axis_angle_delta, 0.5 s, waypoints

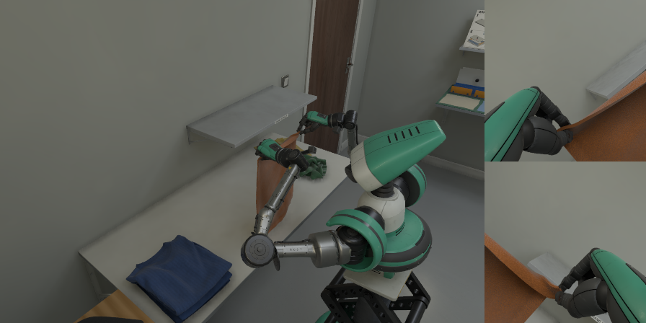R 482 -184 474, 61 15 -78, 76 18 63, 0, tips 16 40 124, 17 53 126, 6 45 63, -10 43 56, -22 42 51. L 479 94 474, 61 -15 -78, -76 18 -63, 0, tips 13 -42 124, 17 -52 126, 6 -45 63, -10 -43 56, -22 -42 51. Base. Camera -211 1018 1170, 55 -64 -53, -76 -64 -2

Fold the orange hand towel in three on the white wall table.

right position: 1.8 -0.1 -6.2; rotation: -0.37 0.91 -0.21 0.3; thumb: 0.3 2.5 -1.1; index: 0.5 -2.9 -1.4; middle: 0.0 -0.1 0.1; ring: 0.0 0.0 0.0; little: 0.0 0.0 0.0
left position: 1.8 0.0 -6.2; rotation: 0.50 0.86 -0.10 0.4; gripper: 0.1; thumb: 0.6 -2.5 -1.2; index: 0.6 2.7 -1.3; middle: 0.0 0.0 0.0; ring: 0.0 0.0 0.0; little: 0.1 0.0 0.0
base: 0.0 0.0 0.0
